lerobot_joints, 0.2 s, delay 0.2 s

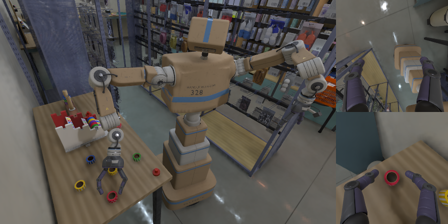R joints -8 103 -38 108 1 -25 -156, 403 -608 54, 70 -25 -67, -34 -94 0, 62, tips 0 -39 146, 0 39 147. L joints 130 21 -125 76 -81 39 -133, 453 280 235, 0 0 -100, 0 -100 0, 126, tips 0 75 146, 0 -74 147. Torso joints 497. Base. Camera 830 -544 772, -74 31 -60, 35 93 5
{"right_j1.pos": -7.7, "right_j2.pos": 102.8, "right_j3.pos": -37.7, "right_j4.pos": 108.2, "right_j5.pos": 1.3, "right_j6.pos": -25.3, "right_j7.pos": -156.4, "right_grip.pos": 49, "right_thumb_x.pos": 0.0, "right_thumb_y.pos": -39.0, "right_thumb_z.pos": 145.8, "right_index_x.pos": 0.0, "right_index_y.pos": 39.2, "right_index_z.pos": 146.9, "left_j1.pos": 130.0, "left_j2.pos": 21.3, "left_j3.pos": -125.4, "left_j4.pos": 76.3, "left_j5.pos": -81.0, "left_j6.pos": 39.0, "left_j7.pos": -133.4, "left_grip.pos": 100, "left_thumb_x.pos": 0.0, "left_thumb_y.pos": 74.5, "left_thumb_z.pos": 146.0, "left_index_x.pos": 0.0, "left_index_y.pos": -74.0, "left_index_z.pos": 146.6, "t1.pos": 496.5, "forward.pos": 0.0, "left.pos": 0.0, "turn_left.pos": 0.0}

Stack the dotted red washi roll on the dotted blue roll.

{"right_j1.pos": -9.2, "right_j2.pos": 95.6, "right_j3.pos": -35.7, "right_j4.pos": 104.3, "right_j5.pos": 1.7, "right_j6.pos": -25.7, "right_j7.pos": -162.2, "right_grip.pos": 36, "right_thumb_x.pos": 0.0, "right_thumb_y.pos": -30.3, "right_thumb_z.pos": 146.3, "right_index_x.pos": 0.0, "right_index_y.pos": 30.7, "right_index_z.pos": 146.9, "left_j1.pos": 130.0, "left_j2.pos": 21.3, "left_j3.pos": -125.4, "left_j4.pos": 76.3, "left_j5.pos": -81.0, "left_j6.pos": 39.0, "left_j7.pos": -133.4, "left_grip.pos": 100, "left_thumb_x.pos": 0.0, "left_thumb_y.pos": 74.5, "left_thumb_z.pos": 146.0, "left_index_x.pos": 0.0, "left_index_y.pos": -74.0, "left_index_z.pos": 146.6, "t1.pos": 496.5, "forward.pos": 0.1, "left.pos": 0.0, "turn_left.pos": 0.0}
